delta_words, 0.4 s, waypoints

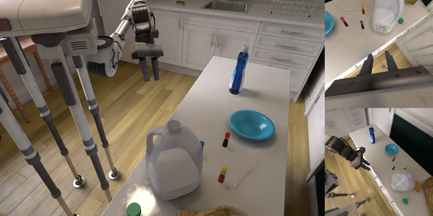R -44 390 651, 16 80 -58, -76 -27 -59, 34. Camera 623, -1 63 77, 100 1 0

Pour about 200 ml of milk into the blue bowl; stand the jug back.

R right 7 down 9 near 76 tipnear 6 cw 15 tipright 5
